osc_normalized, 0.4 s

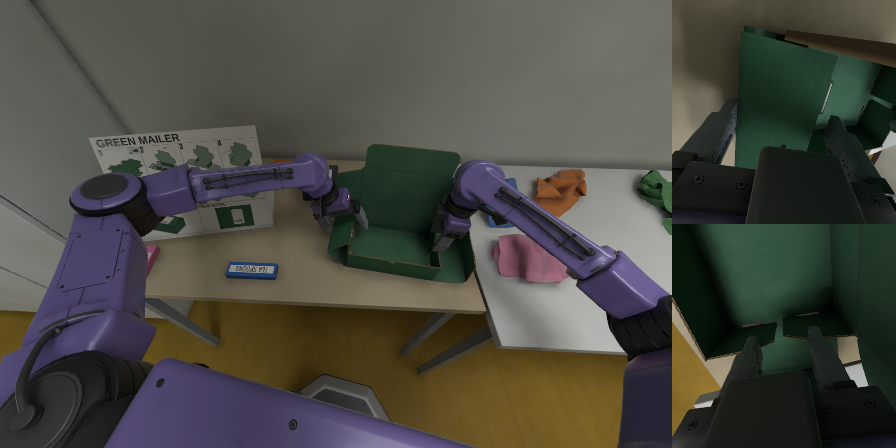R 550 -162 83, 1 5 -100, 100 5 1, 52. L 534 84 85, 9 -41 -91, 5 -91 42, 94. Base. Head 13 52. Camera 121 19 617, 61 14 -78, 23 -97 0

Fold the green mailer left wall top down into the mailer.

[0.000, 0.000, 0.000, 0.000, 0.000, 0.000, -0.14, -0.004, -0.162, 0.086, -0.139, -0.273, 0.155, -0.36, 0.000, 0.000, -0.001, 0.000, 0.000]
